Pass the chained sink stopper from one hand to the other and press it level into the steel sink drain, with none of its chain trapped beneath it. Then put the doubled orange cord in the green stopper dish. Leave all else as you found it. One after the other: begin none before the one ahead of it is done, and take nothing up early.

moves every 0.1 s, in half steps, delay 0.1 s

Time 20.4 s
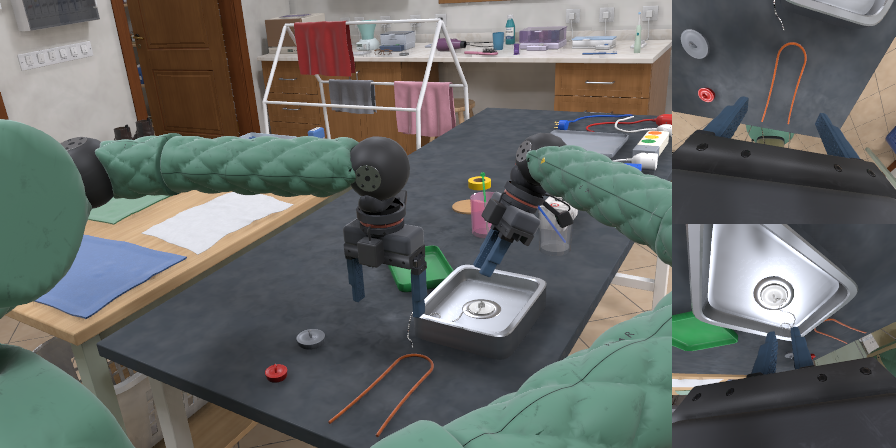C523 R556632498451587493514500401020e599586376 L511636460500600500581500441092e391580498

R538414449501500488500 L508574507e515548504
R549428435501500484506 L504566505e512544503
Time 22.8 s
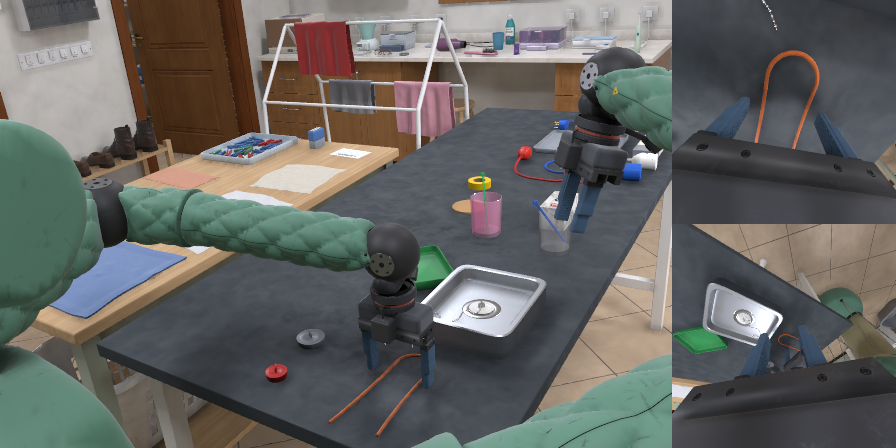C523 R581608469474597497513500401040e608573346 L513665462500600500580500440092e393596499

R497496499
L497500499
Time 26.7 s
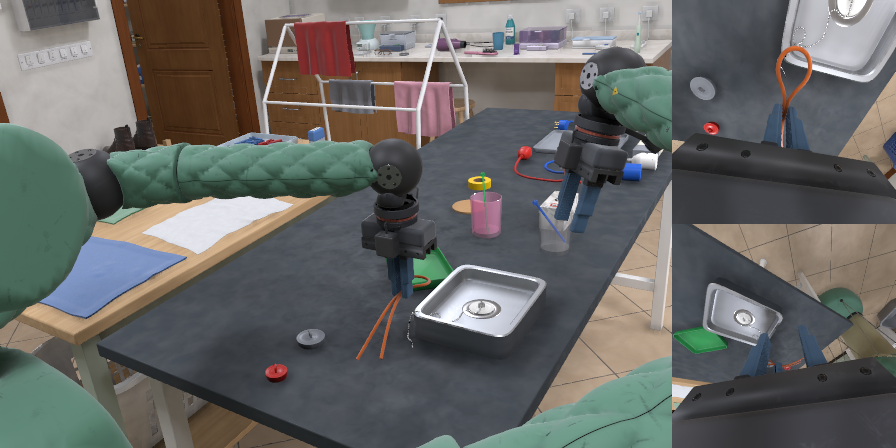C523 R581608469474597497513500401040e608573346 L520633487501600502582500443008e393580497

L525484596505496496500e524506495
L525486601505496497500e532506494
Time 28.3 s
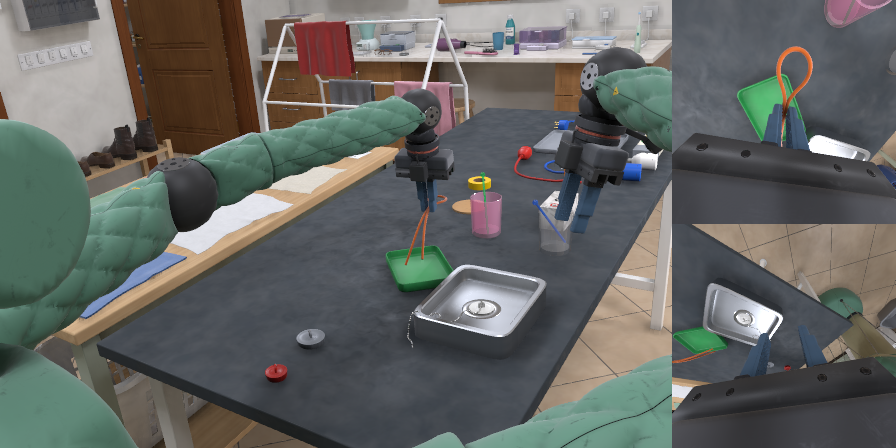C523 R581608469474597497513500401040e608573346 L541635565506599511589500454007e434586484

hold
R496496500
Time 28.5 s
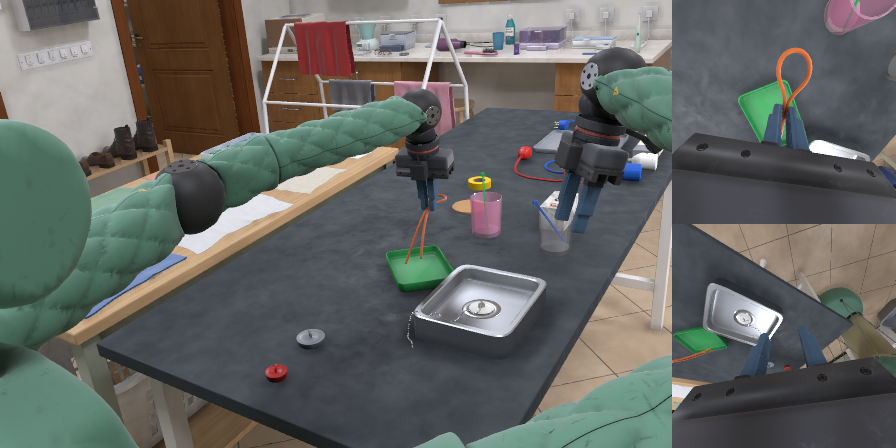C523 R581608469474597497513500401040e608573346 L541635566507599512589500454007e433586484

hold
hold
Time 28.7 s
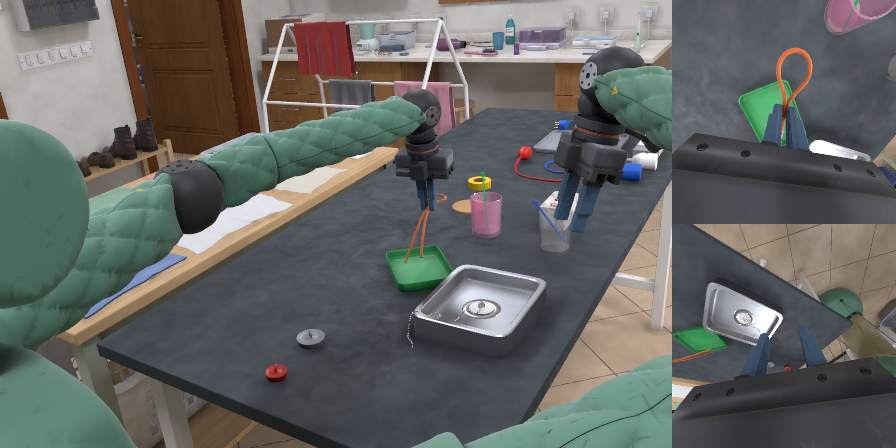C523 R581608469474597497513500401040e608573346 L541635566507599512589500454007e434586484

hold
hold
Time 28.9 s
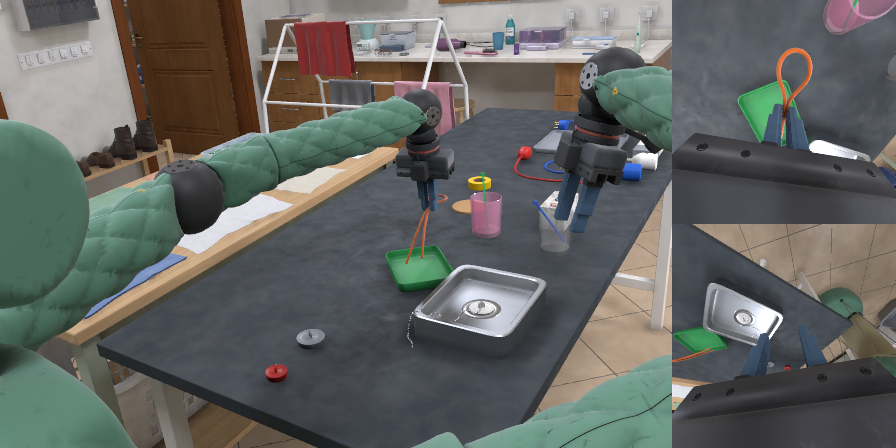C523 R581608469474597497513500401040e608573346 L542636566507599512589500454007e434586484

L494496496
R497496497
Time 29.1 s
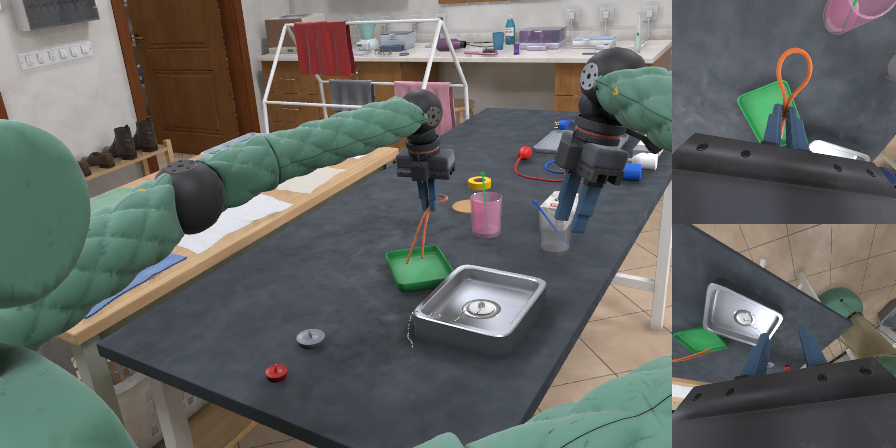C523 R581608469474597497513500401040e608573346 L541635566507599512589500454007e434586484

R497496497
hold
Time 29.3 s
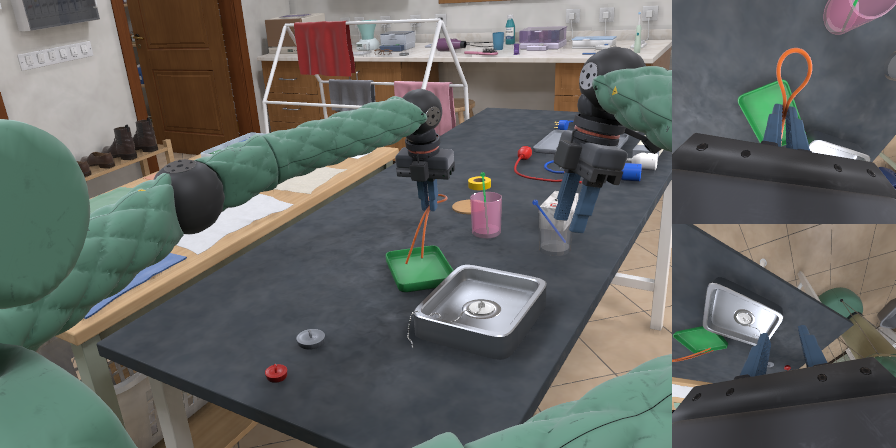C523 R581608469474597497513500401040e608573346 L541635566507599512589500454007e433586484

hold
L497516497502498499500
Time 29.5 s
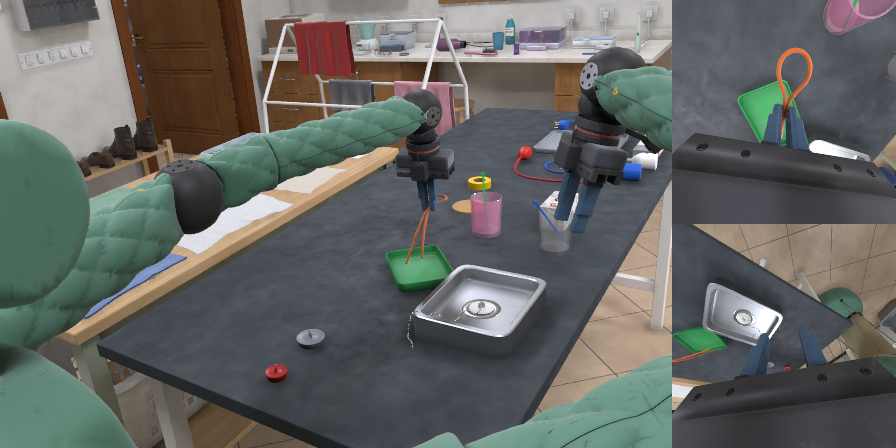C523 R581608469474597497513500401040e608573346 L541635566507599512589500454007e434586484

L497536497504498498500
L496550500505500497500
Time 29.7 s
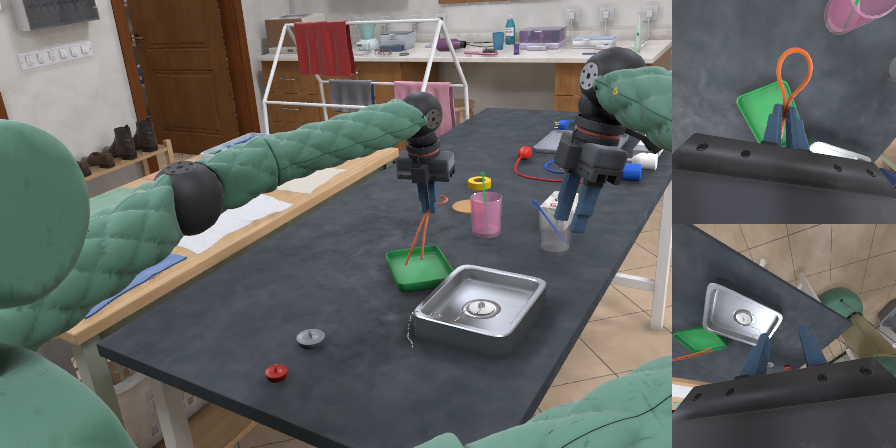C523 R581608469474597497513500401040e608573346 L542640566507599514589500455007e432589485

L494550501507500497500
L496548495505500496500
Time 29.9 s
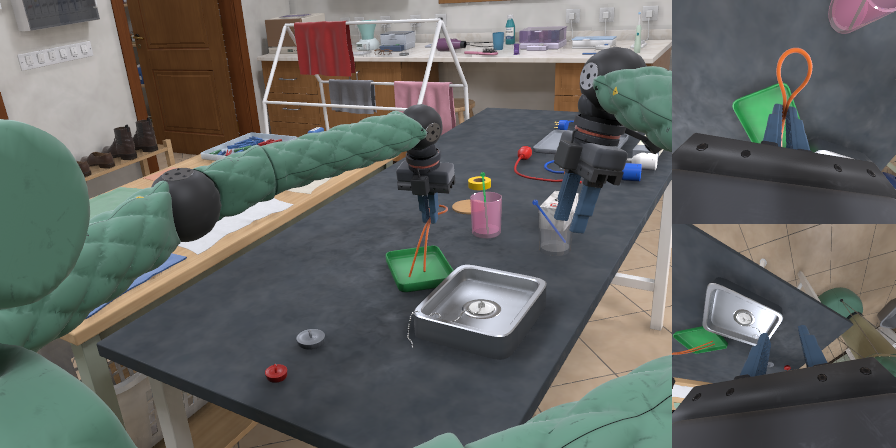C523 R581608469474597497513500401040e608573346 L541645566508598516589500455007e430592487

L496546491505498496500
R497496499 L493538485504490498500e513528494
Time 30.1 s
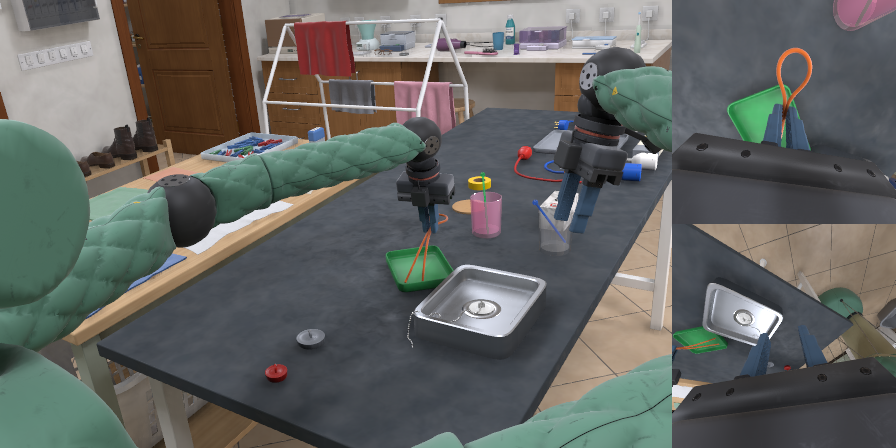C523 R581608469474597497513500401040e608573346 L541651565509598518589500455007e427595488

L492528477502482499500e513518494
L491518471502478499500
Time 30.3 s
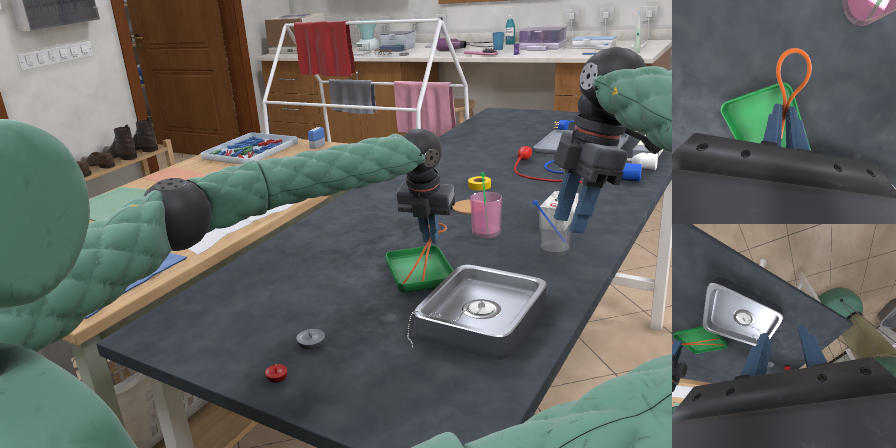C523 R581608469474597497513500401040e608573346 L541655563508598519592500461007e425595489

L489514467500476500500
L488510466496474500500
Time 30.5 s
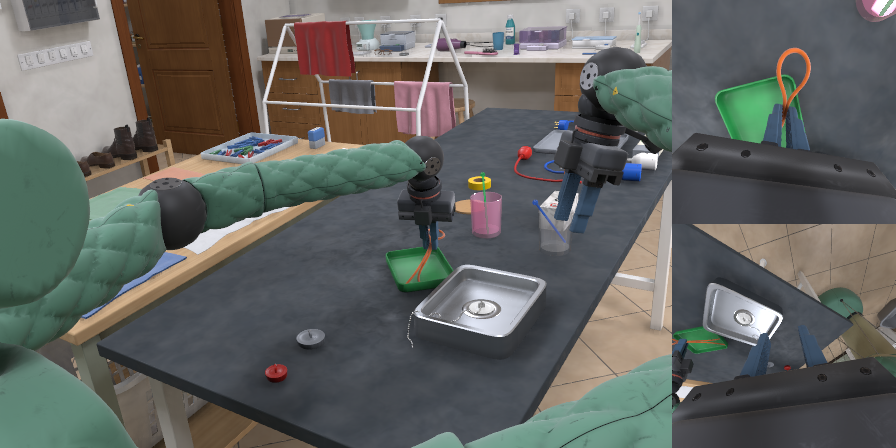C523 R581608469474597497513500401040e608573346 L540657560506598520595500469007e423595490

L489508463494472501500
L488508466492468502500
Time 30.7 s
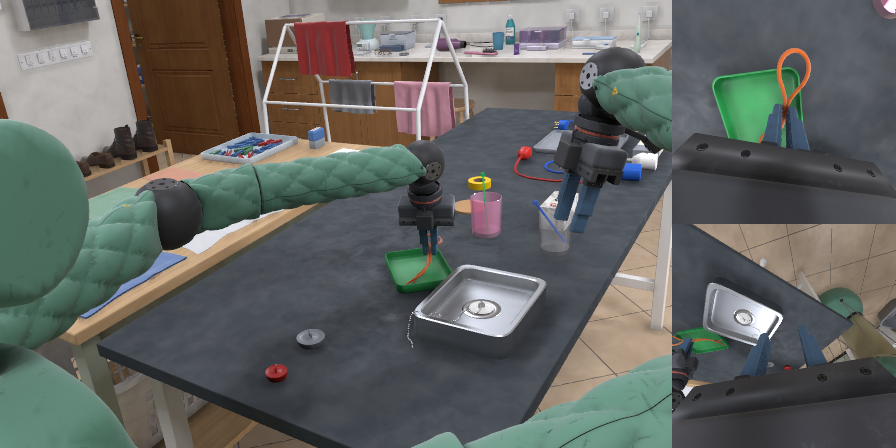C523 R581608469474597497513500401040e608573346 L539658555504598518598500482007e422595491

L490508469490468502500
L489514476483472501500
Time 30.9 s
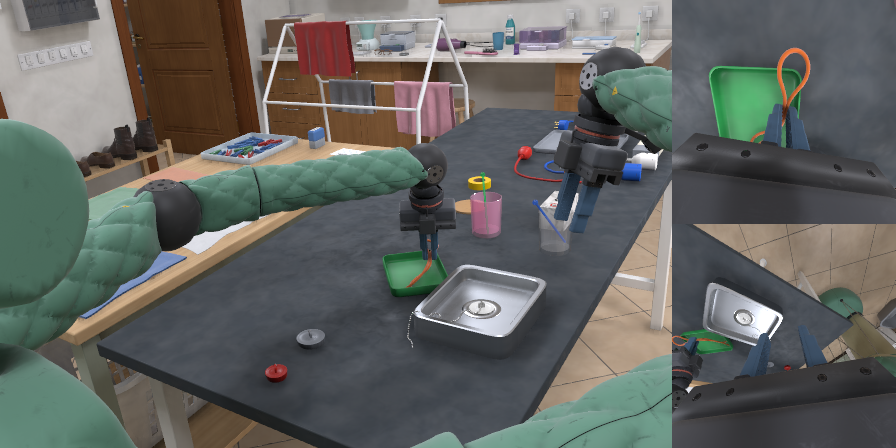C523 R581608469474597497513500401040e608573346 L538659552501599514600500494007e422596491

L491518485478478501500
L490520493478484501500
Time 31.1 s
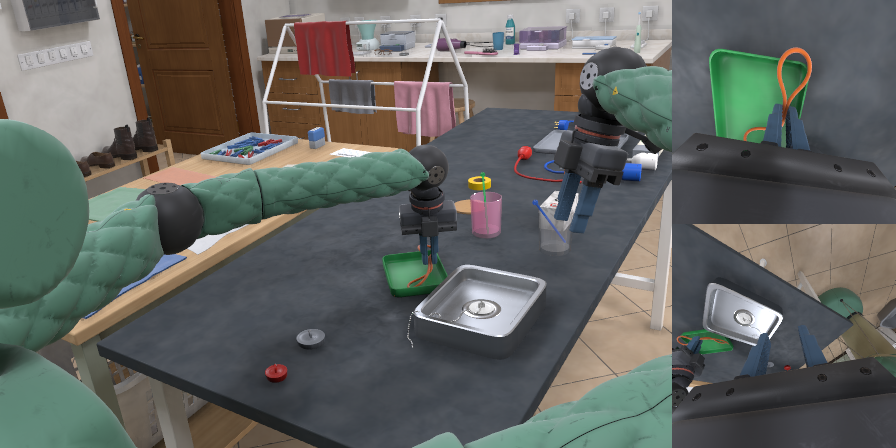C523 R581608469474597497513500401040e608573346 L538662551500600506600500502007e423599490

L495514498485490500500
L495508498
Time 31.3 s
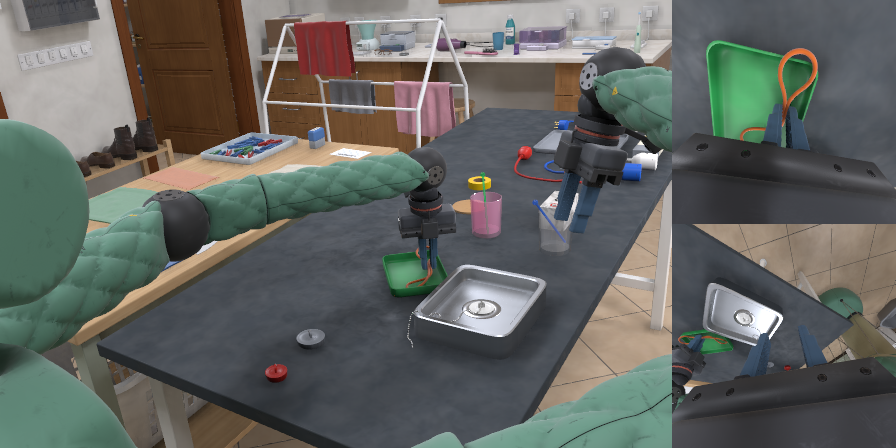C523 R581608469474597497513500401040e608573346 L537664552500600501600500505007e425601489

L495500498497498499500
hold
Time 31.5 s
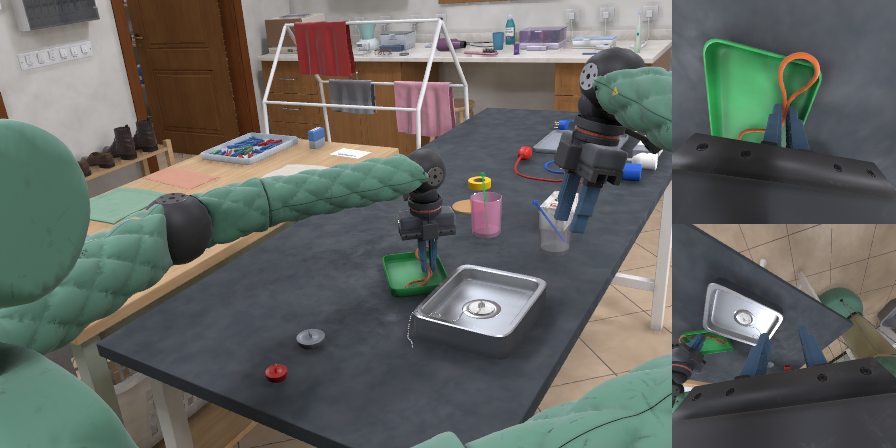C523 R581608469474597497513500401040e608573346 L537664551500600500600500505007e425601489

hold
L495488504507498501500e529498487
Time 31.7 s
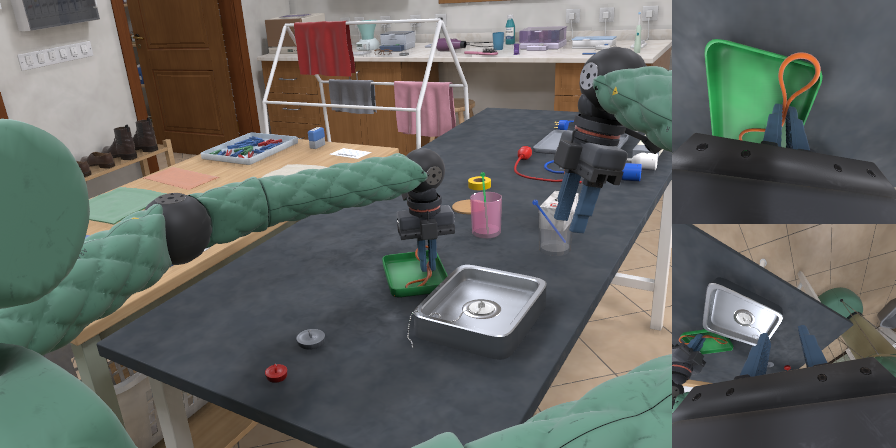C523 R581608469474597497513500401040e608573346 L537664552500600500600500506007e425601489

L495480513514496502500
L495474518521492501500
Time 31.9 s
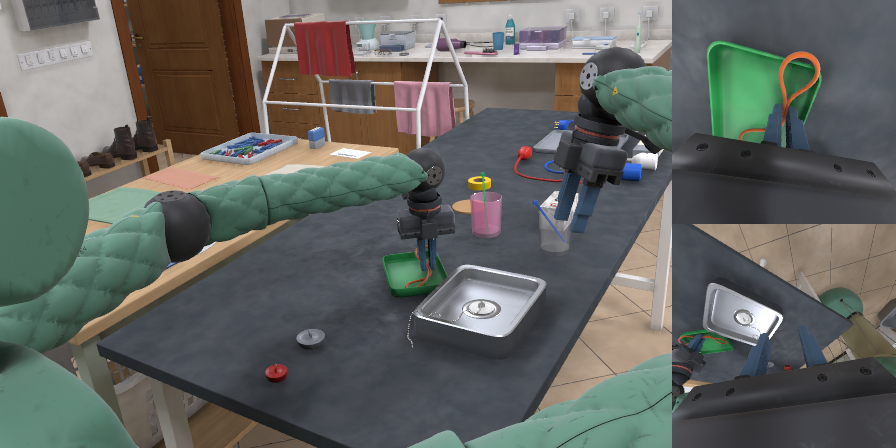C523 R581608469474597497513500401040e608573346 L537662553500600505600500507007e425599489

L493476519521486501500
L495480513514476502500
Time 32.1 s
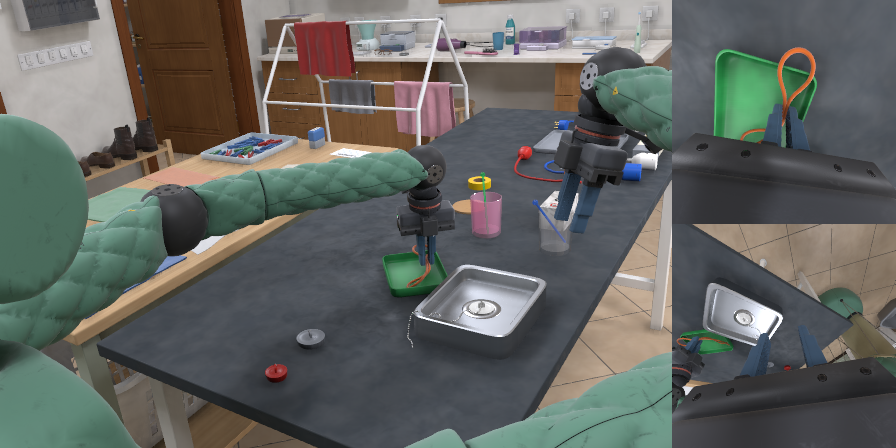C523 R581608469474597497513500401040e608573346 L537660555499599513599500512007e423596490

L495488504507470501500
L494494501504470500500
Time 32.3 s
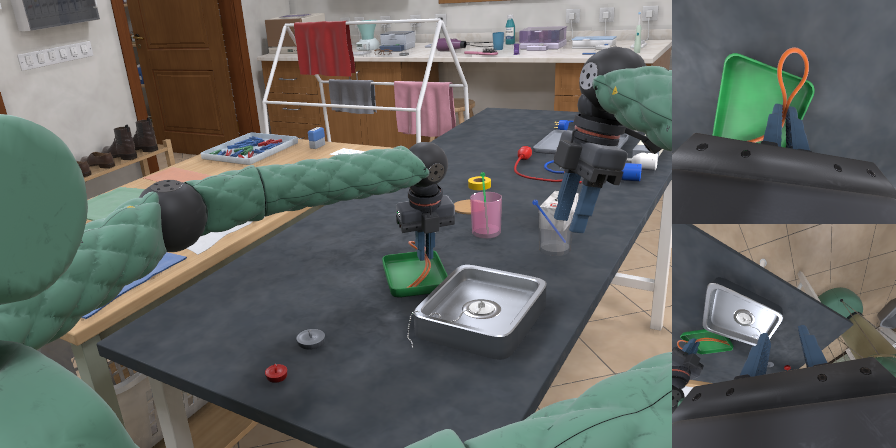C523 R581608469474597497513500401040e608573346 L536659556496599516597500525007e425596489

L493496503503470501500
L494496501503474501500
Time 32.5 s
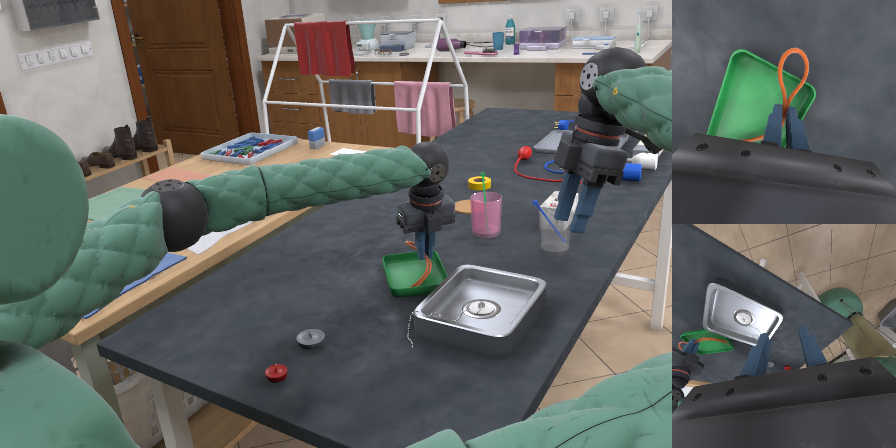C523 R581608469474597497513500401040e608573346 L536659557495599516594500533007e425596489

L495496498503482501500e538510482
hold
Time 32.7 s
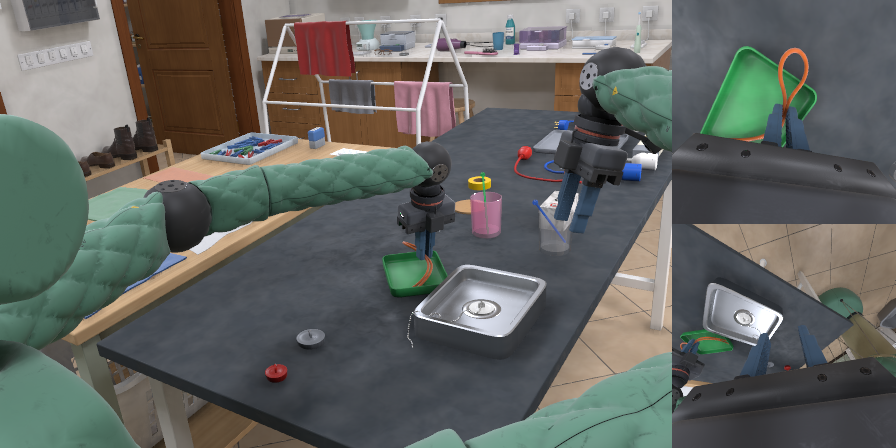C523 R581608469474597497513500401040e608573346 L536659557493598516592500540007e426595489

L497496499500498500500
hold
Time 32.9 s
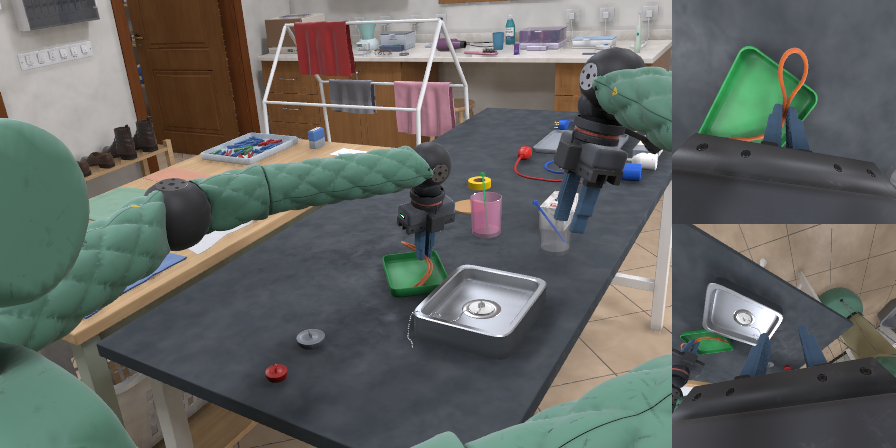C523 R581608469474597497513500401040e608573346 L536659557493598516591500541007e426595488

hold
L496496486500508500500
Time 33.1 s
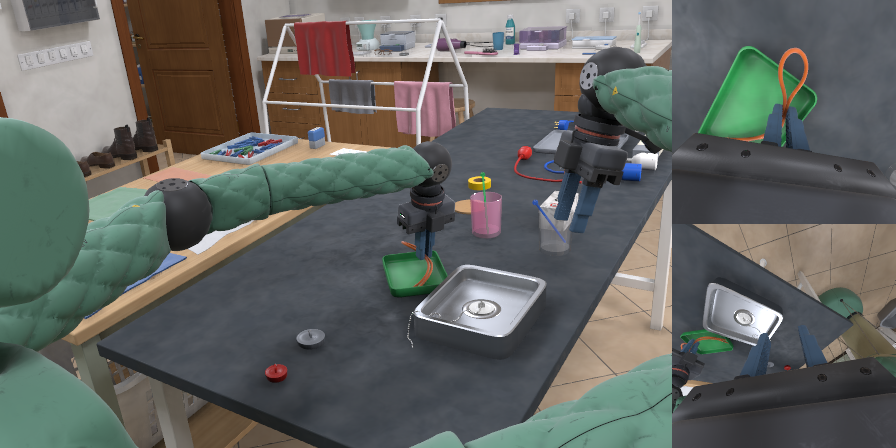C523 R581608469474597497513500401040e608573346 L536659556493598516591500540007e426595488

L495498474500516500500
L493498466497526499500
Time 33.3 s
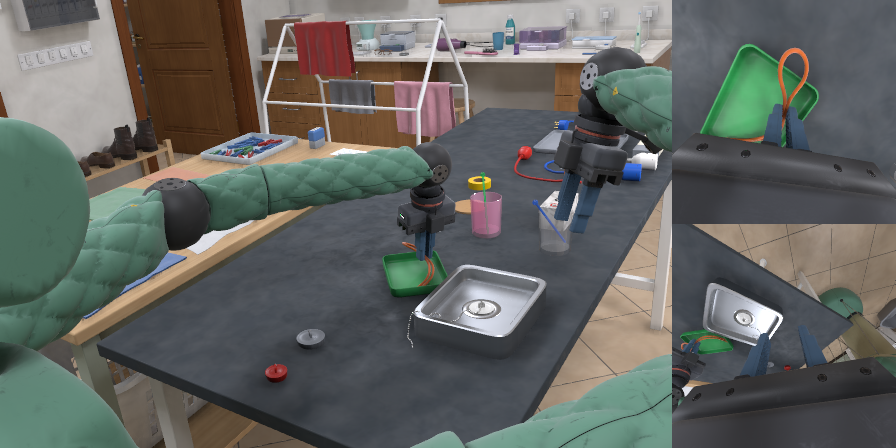C523 R581608469474597497513500401040e608573346 L536659554494598517594500535007e424595490

L492498464497532499500
L492498468496534500500e496510502
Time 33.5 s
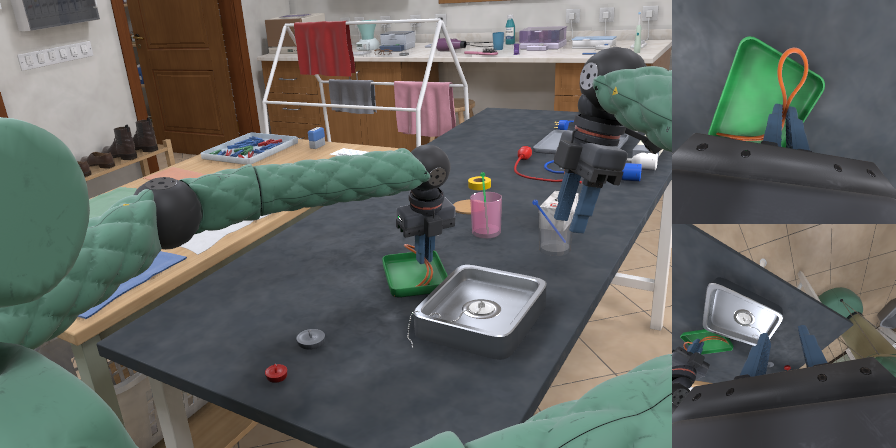C523 R581608469474597497513500401040e608573346 L535659550497599516598500521007e420595491

L494500472494534501500e504510498
L494508478487530500500
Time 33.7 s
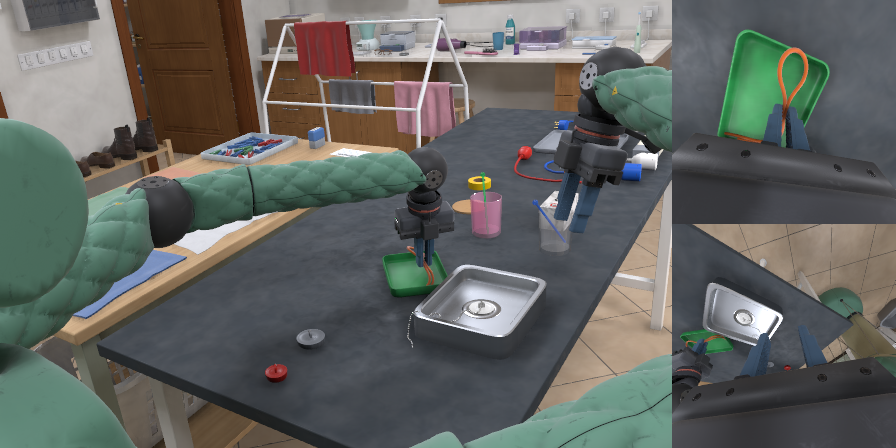C523 R581608469474597497513500401040e608574346 L535659547498599515599500511007e417594492

L492516488481522498500
R497496499 L492520497479514499500
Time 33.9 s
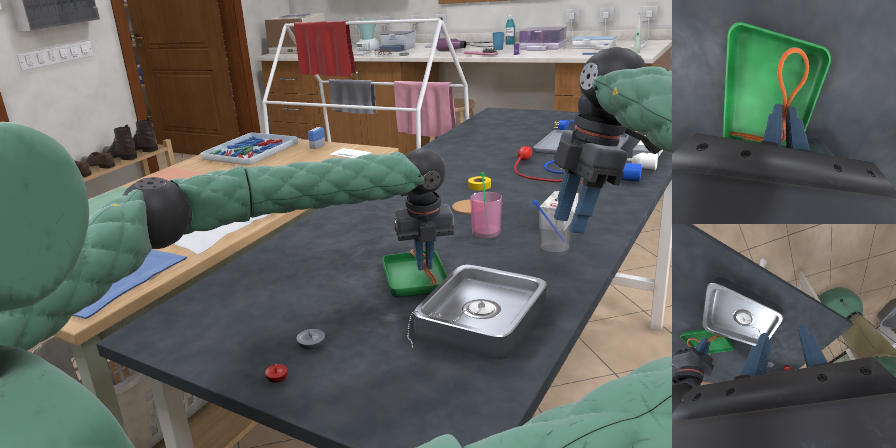C523 R581608469474597497513500401040e608574346 L534662546500600506600500501007e417597493

L495516498482508499500
L497508497
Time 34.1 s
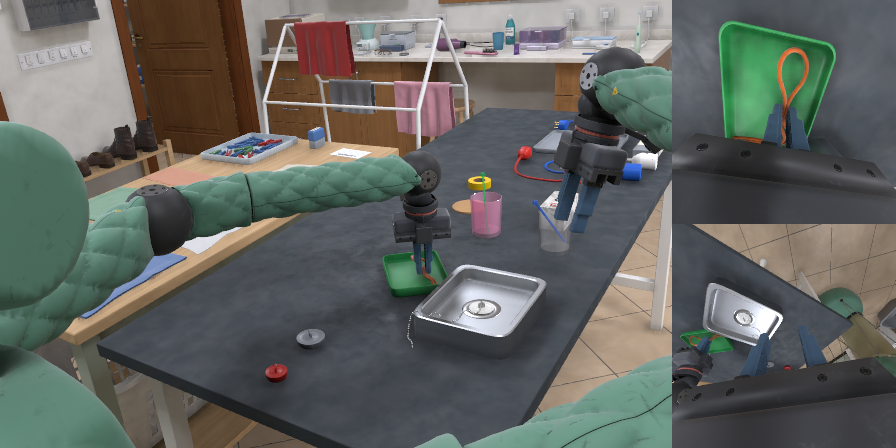C523 R581608469474597497513500401040e608574346 L534664546500600501600500499007e418599492

L497498497497500499500
hold
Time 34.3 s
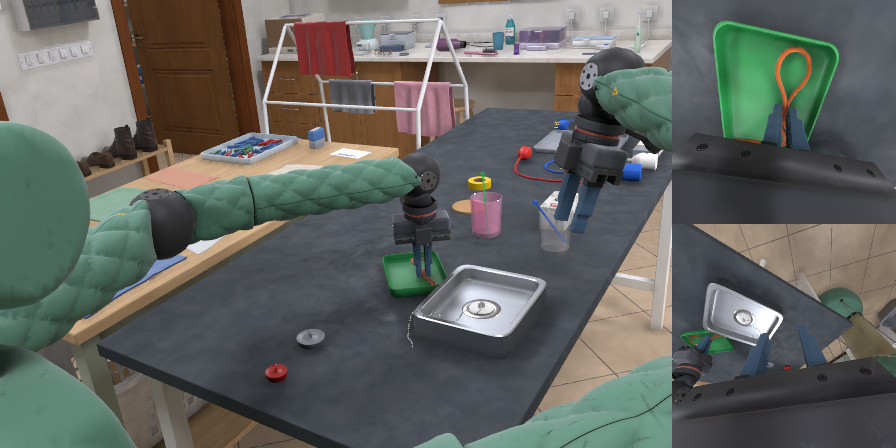C523 R581608469474597497513500401040e608574346 L534664546500600500600500499007e418600492

hold
L497498499
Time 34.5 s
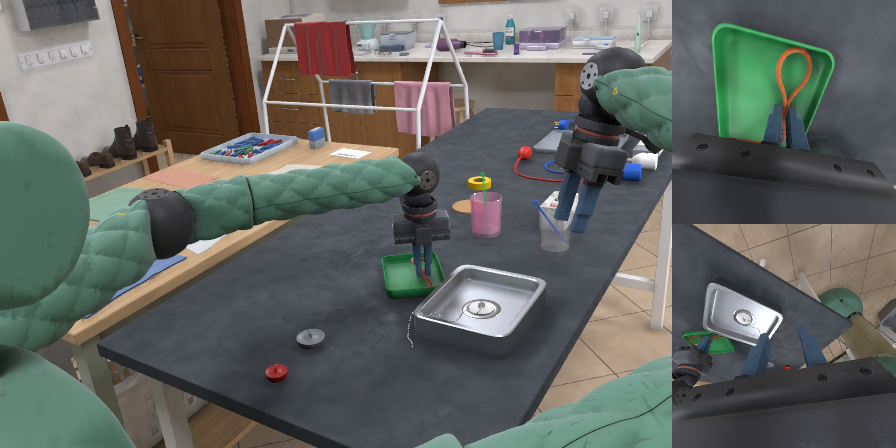C523 R581608469474597497513500401040e608574346 L534664546501600500600499499007e418600492

hold
L497498499500500500527
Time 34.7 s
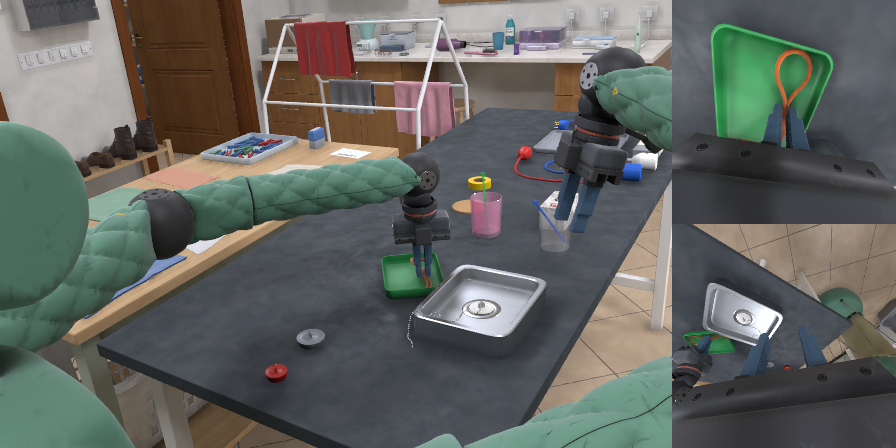C523 R581608469474597497513500401040e608574346 L534664546500600500600500499007e418600492

hold
hold
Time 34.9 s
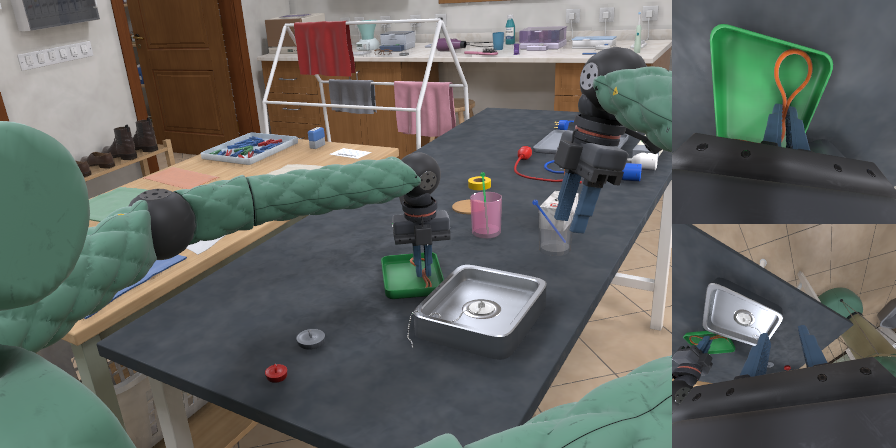C523 R581608469474597497513500401040e608574346 L534664546500600500600500499015e418600492

hold
hold
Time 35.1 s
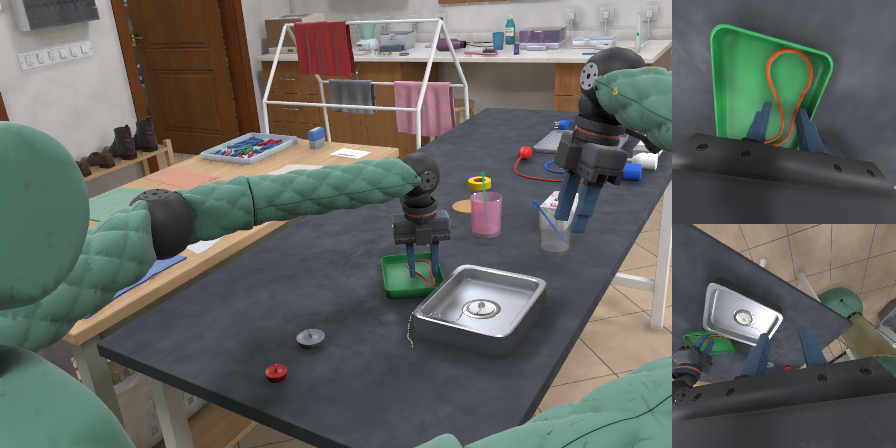C523 R581608469474597497513500401040e608574346 L534664546500600500600500499034e418600492

hold
L497492499
L497476499
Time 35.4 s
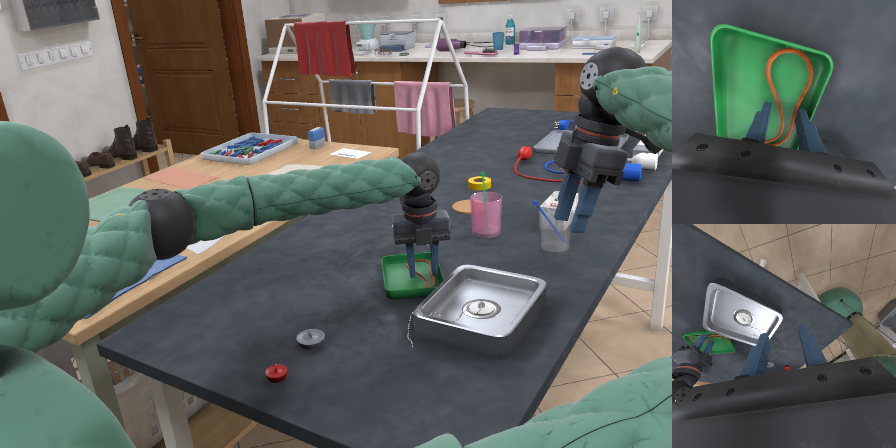C523 R581608469474597497513500401040e608574346 L534664546500600500600500499034e418600492

L497460499
L494450496
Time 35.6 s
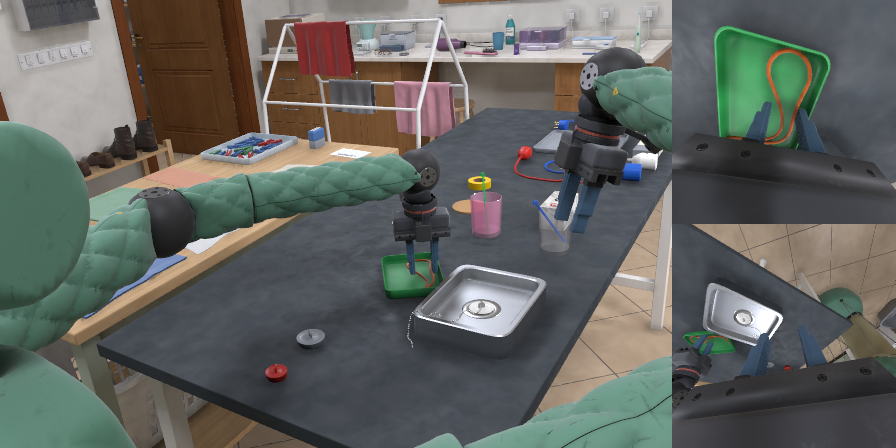C523 R581608469474597497513500401040e608574346 L534659546500600500600500499034e418598492

L490442492e517480494
L482430484e504470498
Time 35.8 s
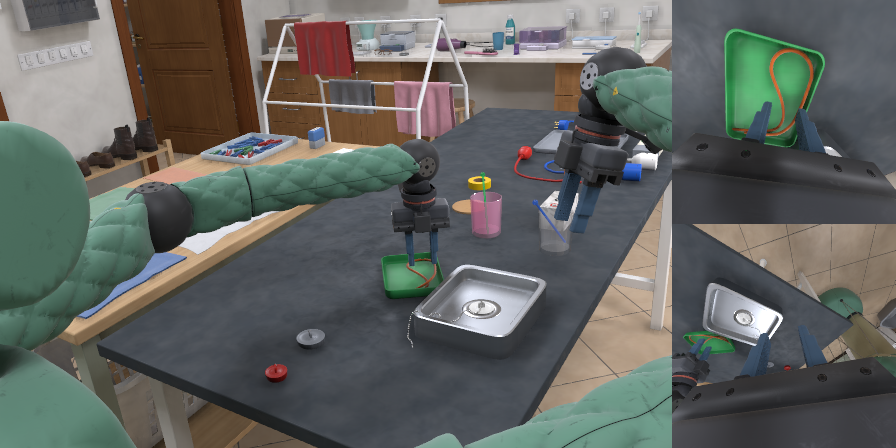C523 R581608469474597497513500401040e608574346 L533652545500600500600500499034e416595493

L476416476e492466502
L471410471e490464502
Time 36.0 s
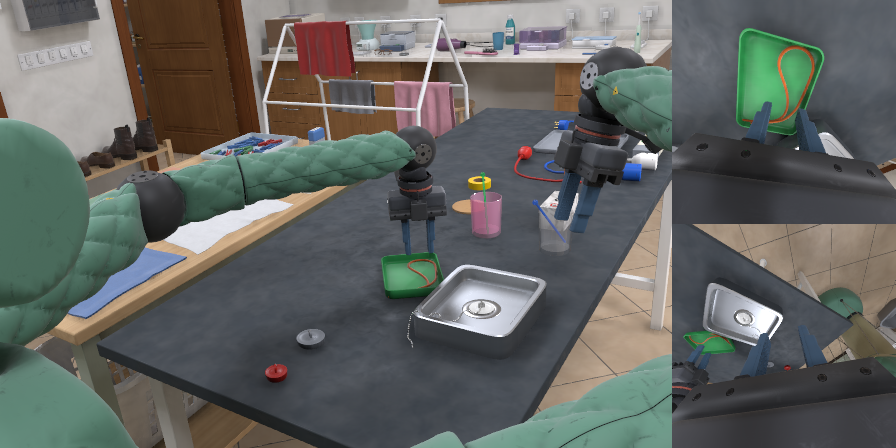C523 R581608469474597497513500401040e608573346 L531646543500600500600500499034e413590494

L471408471
L477424475
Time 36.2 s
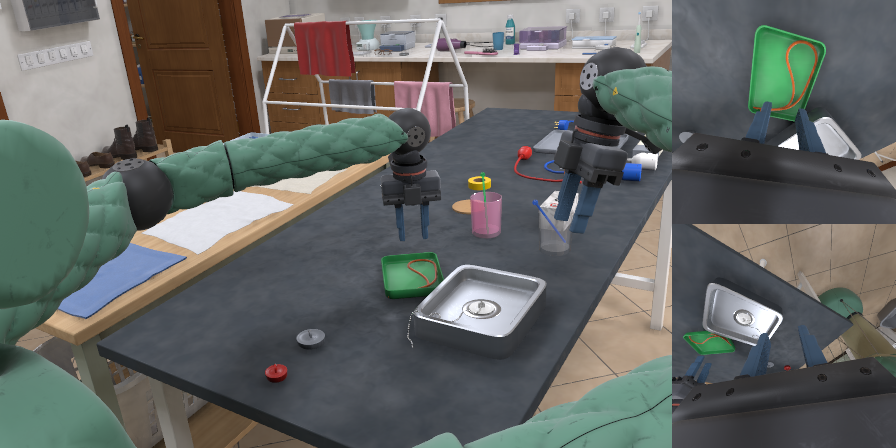C523 R581608469474597497513500401040e608574346 L528636540501600501600499499034e409584494

L483444483
L490472489
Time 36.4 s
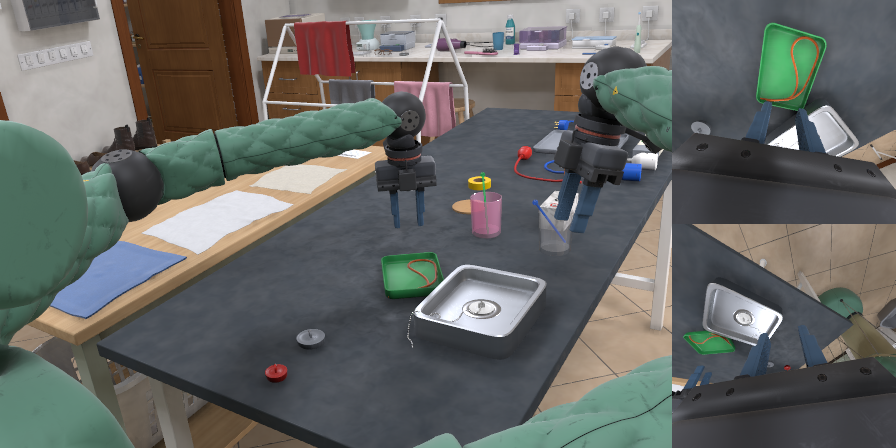C523 R581608469474597497513500401040e608574346 L527630538501600500600499499034e406582495

L494488496
hold
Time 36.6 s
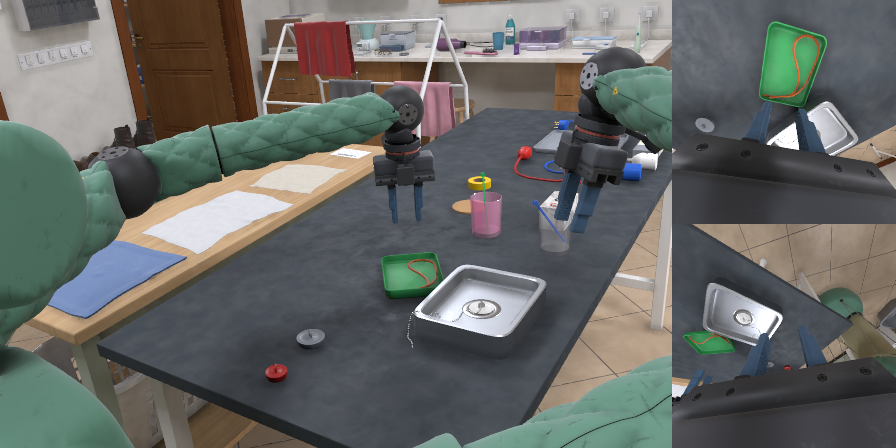C523 R581608469474597497513500401040e608574346 L526629538500600500600500499034e406581495

L497496499
hold
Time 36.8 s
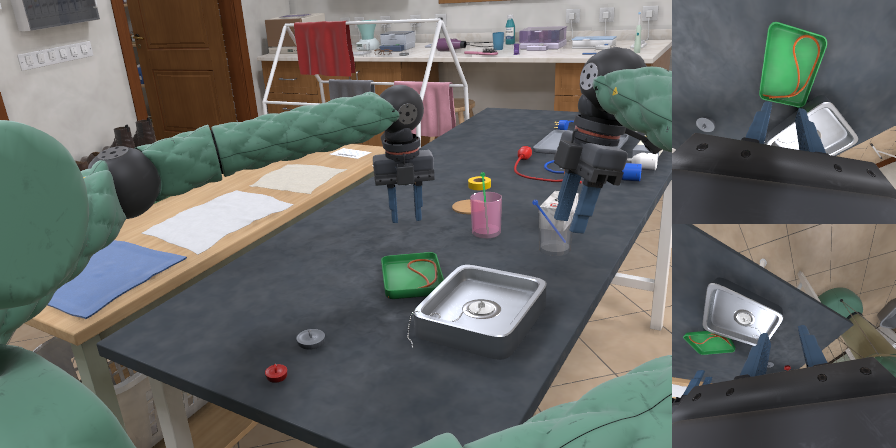C523 R581608469474597497513500401040e608574346 L526629538500600500600500499034e406581495

hold
hold
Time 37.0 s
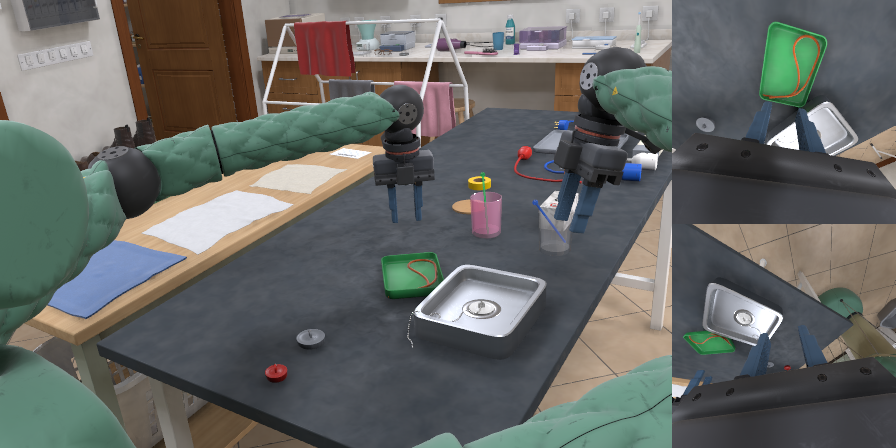C523 R581608469474597497513500401040e608574346 L526629538500600500600500499034e406581495

hold
hold
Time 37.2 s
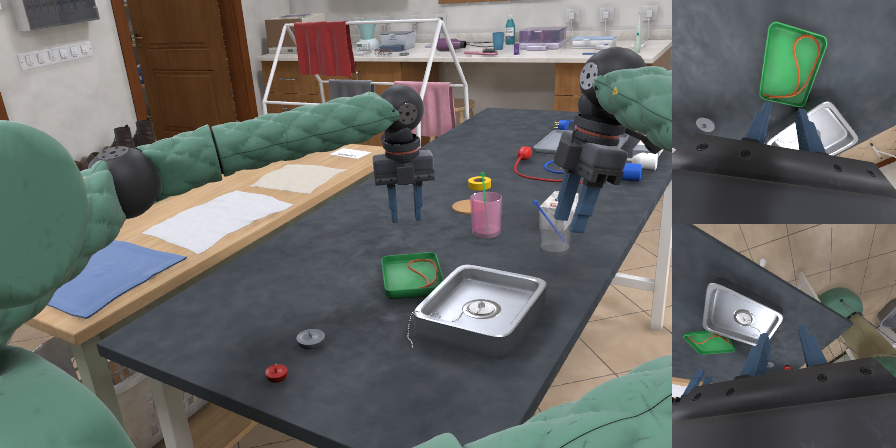C523 R581608469474597497513500401040e608574346 L526629538500600500600500499034e406581495

hold
hold
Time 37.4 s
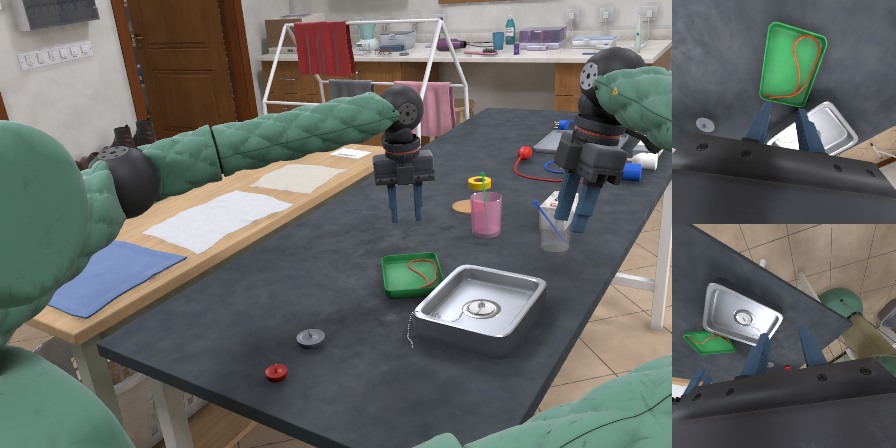C523 R581608469474597497513500401040e608574346 L526629538500600500600500499034e406581495

done
